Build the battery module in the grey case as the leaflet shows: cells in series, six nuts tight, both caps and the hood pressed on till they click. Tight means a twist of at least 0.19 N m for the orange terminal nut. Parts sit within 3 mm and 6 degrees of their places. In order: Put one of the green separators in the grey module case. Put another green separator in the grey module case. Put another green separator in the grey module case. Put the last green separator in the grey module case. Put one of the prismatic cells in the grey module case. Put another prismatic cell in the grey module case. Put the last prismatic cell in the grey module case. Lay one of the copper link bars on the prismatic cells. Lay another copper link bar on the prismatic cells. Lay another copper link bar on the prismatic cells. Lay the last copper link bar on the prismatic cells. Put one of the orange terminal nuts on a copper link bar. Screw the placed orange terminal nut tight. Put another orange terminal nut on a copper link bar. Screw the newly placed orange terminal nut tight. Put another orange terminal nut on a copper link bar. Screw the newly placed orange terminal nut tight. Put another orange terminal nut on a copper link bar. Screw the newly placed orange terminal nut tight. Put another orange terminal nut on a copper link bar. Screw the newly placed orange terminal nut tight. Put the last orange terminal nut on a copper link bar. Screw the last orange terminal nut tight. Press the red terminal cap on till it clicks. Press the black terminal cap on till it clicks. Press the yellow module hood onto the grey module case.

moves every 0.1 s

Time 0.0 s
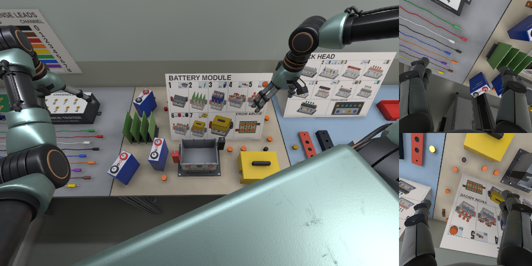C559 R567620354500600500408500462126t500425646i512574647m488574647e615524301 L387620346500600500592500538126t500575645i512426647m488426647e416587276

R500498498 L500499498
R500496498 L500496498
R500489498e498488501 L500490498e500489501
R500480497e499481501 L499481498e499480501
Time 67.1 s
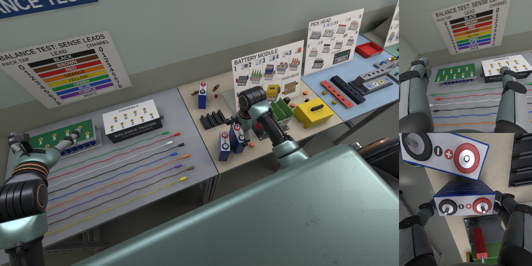C559 R545672350500600500474500596099t500441645i512556646m488557647e577621278 L388612313460537584591525532126t500575645i512426647m488426647e425624193

Rt500503500i500499500m500495500
Rt500502500m500495500
Rt500512501i500488501m500490501
Rt500527500i500477500m500480500
Rt500539497i500468498m500470499
hold
Rt500539495i500467497m500468498
hold
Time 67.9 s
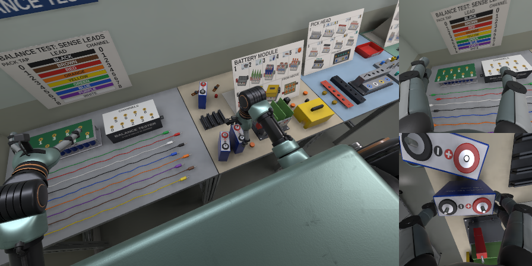C559 R545672350500600500474500596094t500444646i512554646m488554647e577621278 L388612313460537584591525532126t500575645i512426647m488426647e425624193

hold
hold
R500492499
R500483499500502500500
R501470500501507500500
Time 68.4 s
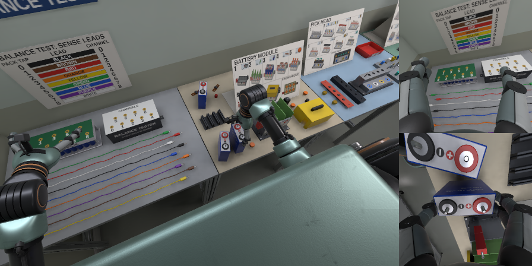C559 R545669350500600499476501597094t500444645i512554646m488554647e578621278 L388612313460537584591525532126t500575645i512426647m488426647e424624193

R502459501501514500500
R504446504502523500500
R507440509504531501500
R514441517506539502500
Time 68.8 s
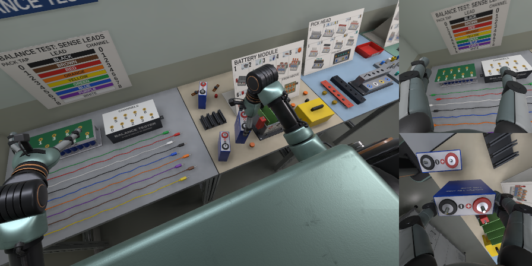C559 R547648353500600504512496599094t500443645i512554646m488554647e585616285 L388612313460537584591525532126t500575645i512426647m488426647e424624193

R520449525505545502500
R526460532503550502500
R529471537500553503500
R531482539498553503500
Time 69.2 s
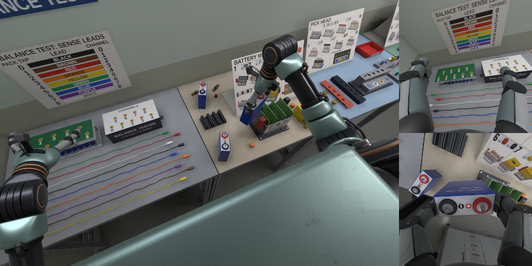C559 R558635367500600506575496566094t500443645i512554646m488554647e593604296 L388612313460537584591525532126t500575645i512426647m488426647e424624193

R531489538497552502500
R533492537496553501500
R534493534497552501500
R539493530499552500500
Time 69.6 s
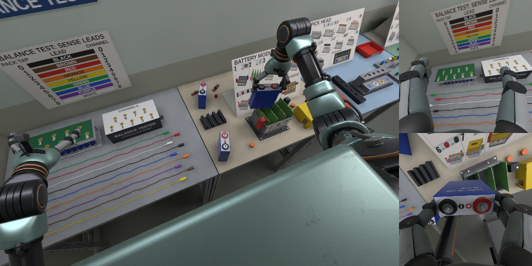C559 R573633383499600500600501496094t500443645i512554646m488554647e590598307 L388612313460537584591525532126t500575645i512426647m488426647e424624192

R543493524500553499500
R546492512501552499500
R548493501501551499500
R545498492501547499500
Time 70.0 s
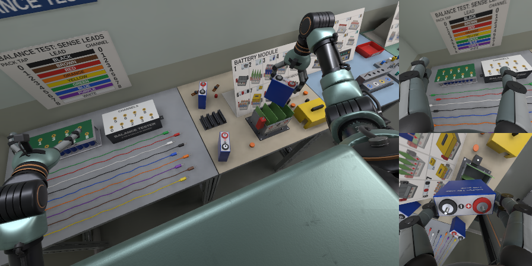C559 R592633388500600500570500429094t500444645i512554646m488554647e595590310 L388612313460537584591525532126t500575645i512426647m488426647e424624192

R537504489500541499500
R523510490500529499500
R511512494501519499500
R503507497501509500500
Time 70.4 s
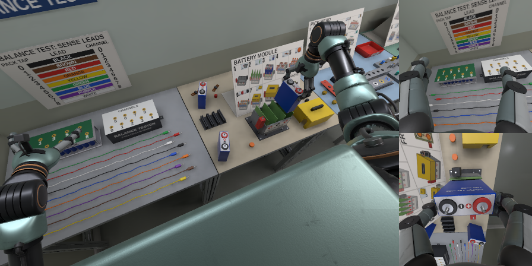C559 R601638386500600500539500408094t500443645i512554646m488554647e601588306 L388612313460537584591525532126t500575645i512426647m488426647e423624193

hold
R499495498500500500500
hold
hold
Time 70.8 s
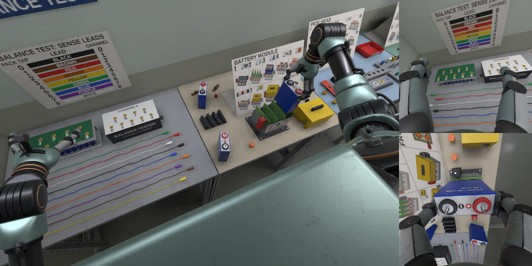C559 R601639385500600500538500407094t500443645i512554646m488554647e601588306 L388612313460537584591525532126t500575645i512426647m488426647e424624192

R499495497
hold
hold
R498495497
R497494496
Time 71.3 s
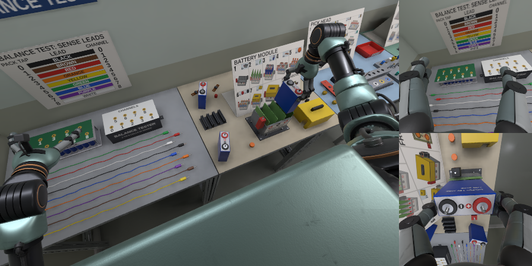C559 R601639385500600500538500407094t500443645i512554646m488554647e601588306 L388612313460537584591525532126t500575645i512426647m488426647e424624192

hold
R498494497
hold
hold
R500496497
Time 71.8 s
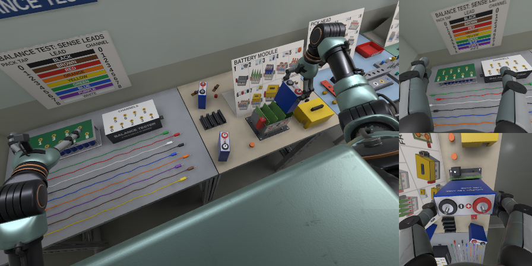C559 R601638385500600500538500407094t500443645i512554646m488554647e601588305 L388612313460537584591525532126t500575645i512426647m488426647e424624192

hold
R500497497
R499498497
R499499497
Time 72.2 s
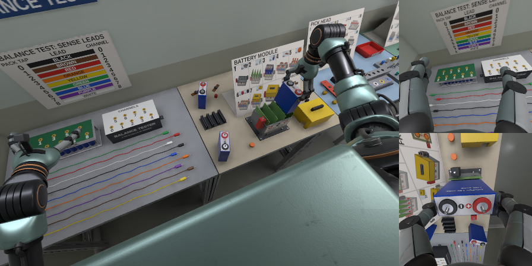C559 R601639385500600500538500407094t500443645i512554646m488554647e601588305 L388612313460537584591525532126t500575645i512426647m488426647e424624192

R499500498
R499500498
R499500498
hold
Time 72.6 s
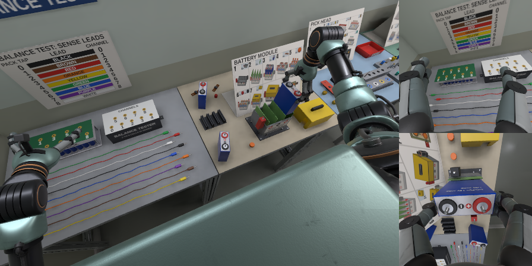C559 R601641385500600500538500407094t500443645i512554646m488554647e601589305 L388612313460537584591525532126t500575645i512426647m488426647e424624192

R499496497
hold
hold
R499501498
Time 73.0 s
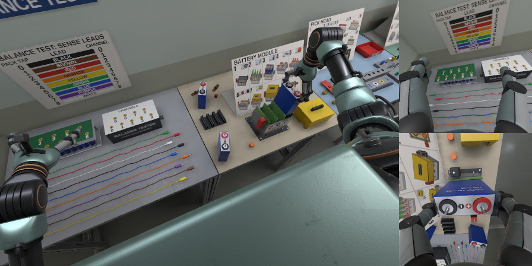C559 R601642385500600500538500407094t500443645i512554646m488554647e601589305 L388612313460537584591525532126t500575645i512426647m488426647e424624192

R499507498
R499514497
R499519497
R498524497
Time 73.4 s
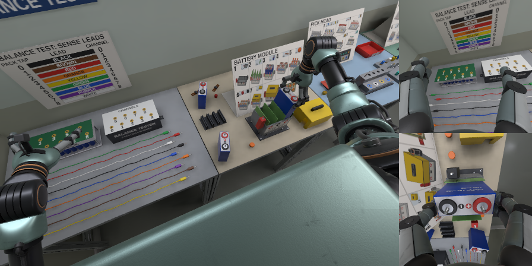C559 R601650385500600500538500407094t500443645i512554646m488554647e599592305 L388612313460537584591525532126t500575645i512426647m488426647e424624192

R499527498
R499529498
R499527498
R499520498
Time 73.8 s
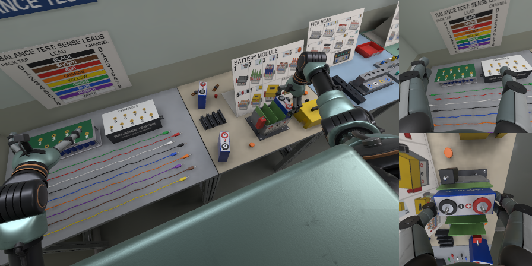C559 R601664385500600500538500408094t500443645i512554646m488554647e594596305 L388612313460537584591525532126t500575645i512426647m488426647e424624192

R499513498
R499506498
R498502498
R499499498
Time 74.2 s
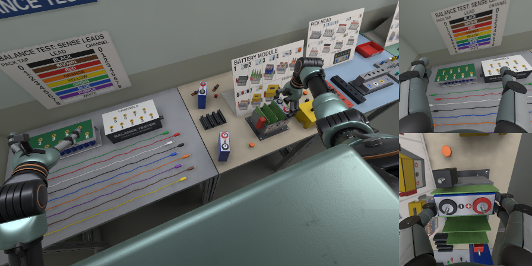C559 R601669385500600500538500408094t500443645i512554646m488554647e592597306 L388612313460537584591525532126t500575645i512426647m488426647e424624192

R499498498
hold
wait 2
R499498498t500520500i500483500m500484500
Rt500499500i500500501m500500501
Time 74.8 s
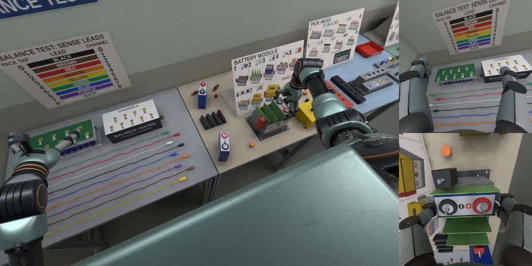C559 R601669385500600500538500407095t500443645i512554646m488554647e591597306 L388612313460537584591525532126t500575645i512426647m488426647e424624193

R499497497t500499500i500501500m500501500
R499497498t500498500i500502500m500502500
Rt500497500i500503500m500503500
R499498498t500493500i500508500m500508500
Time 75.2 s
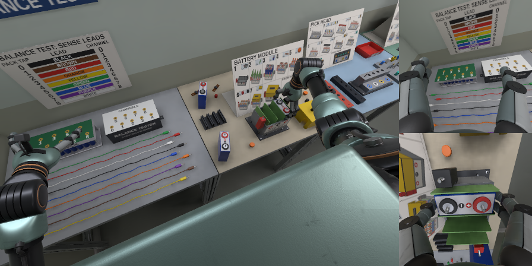C559 R601669385500600500538500407102t500439645i512558647m488558647e591597307 L388612313460537584591525532126t500575645i512426647m488426647e424624193

Rt500493500i500509500m500509500
R500498498t500496500i500505500m500505500
R500492498
R499485498t500501500
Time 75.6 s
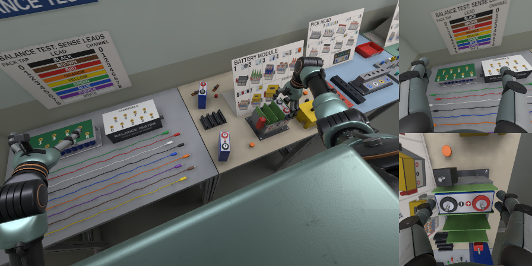C559 R601667385500600500538500407114t500434645i512564647m488564647e592597306 L388612313460537584591525532126t500575645i512426647m488426647e424624193

R499478498
R499472499t500499500i500502500m500502500
R498467498500499500500
R493467497500496500500
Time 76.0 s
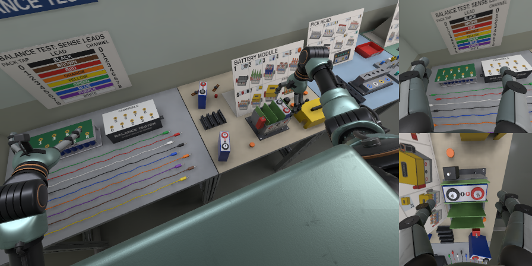C559 R600656385500600500539500408116t500433645i512566647m488566647e596595305 L388612313460537584591525532126t500575645i512426647m488426647e424624193

R479472496501489500500
R464480494502482500500
R452486492503477500500
R446488492503474500500
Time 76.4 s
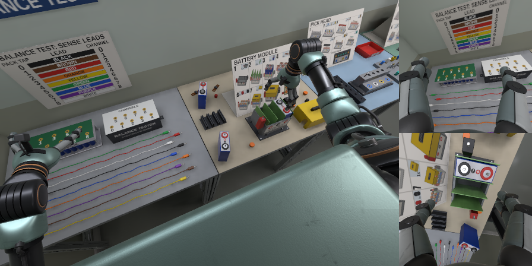C559 R585648383500600504562503422116t500433645i512566647m488566647e597596303 L388612313460537584591525532126t500575645i512426647m488426647e424624193

R442490492503472500500
R441491492504472500500
R443492492504473499500
R443493492504472499500
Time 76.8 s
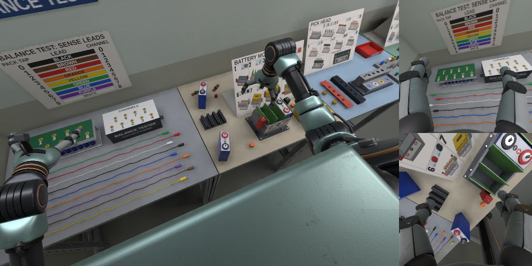C559 R561645380499600509588505453116t500433645i512566647m488566647e587605302 L388612313460537584591525532126t500575645i512426647m488426647e425624193

R443493492504472498500
R444493492503473498500
R447493492503475498500
R455494493503478498500
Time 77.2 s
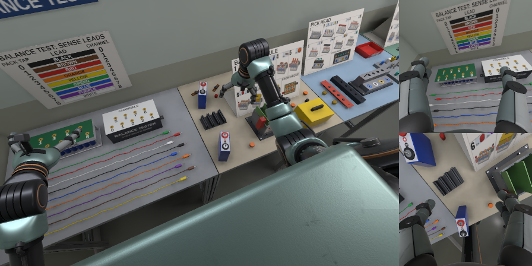C559 R538642378498599513599504490116t500433645i512566647m488566647e570613301 L388612313460537584591525532126t500575645i512426647m488426647e425624193

R467496494503484498500
R477497496502489499500
R488498498501494500500
R497499499
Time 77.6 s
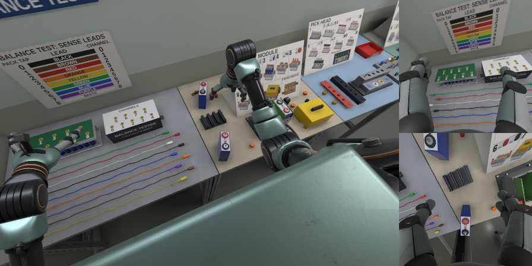C559 R530641377497599515600502504116t500433645i512566647m488566647e560615300 L389612313460537584591525532126t500575645i512426647m488426647e425624193

hold
hold
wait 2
R501500499
R502500500
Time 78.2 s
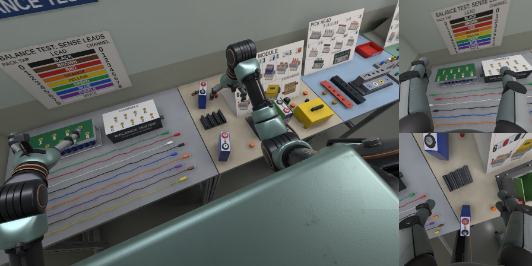C559 R530642377497599515600502504116t500433645i512566647m488566647e560615300 L389612313460537584591525532126t500575645i512426647m488426647e425624193

hold
R501499499
hold
hold
B500499501
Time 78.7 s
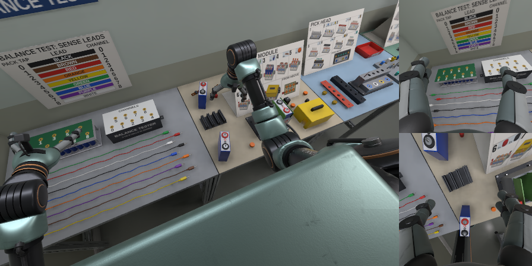C559 R530642377497599515600502504116t500433645i512566647m488566647e560615300 L388612313460537584591525532126t500575645i512426647m488426647e425624193

B498495505
B496487513
B493477522
B491468531
